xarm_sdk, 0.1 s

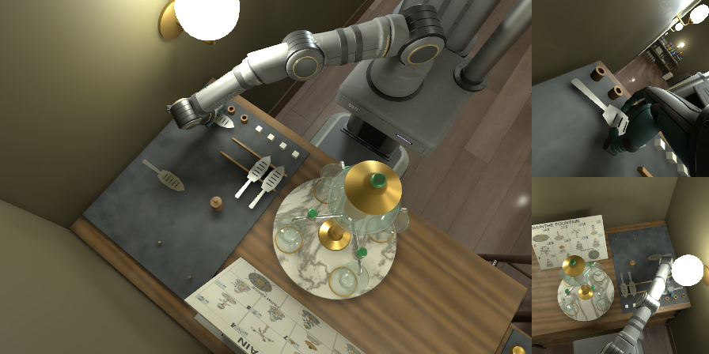R 379 -370 23, 0 0 -100, -100 -6 0, 21, tips 14 16 91, 14 62 91, 5 37 55. Base. Camera 735 93 1044, -27 -21 -94, -61 79 0
arm.set_servo_cartesian([378.6, -369.7, 22.8, -179.9, -0.1, -86.8])
arm.set_gripper_position(220)
arm.move_thumb(13.9, 16.1, 90.5)
arm.move_index(13.7, 61.8, 91.4)
arm.move_middle(5.1, 37.5, 54.7)
base.move(0.0, 0.0, 0.0)

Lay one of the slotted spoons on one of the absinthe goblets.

arm.set_servo_cartesian([378.5, -369.9, 46.3, -179.9, 0.0, -86.8])
arm.set_gripper_position(178)
arm.move_thumb(13.8, 18.1, 89.5)
arm.move_index(14.0, 57.7, 90.2)
arm.move_middle(5.1, 37.4, 54.8)
base.move(-0.1, 0.1, 0.0)
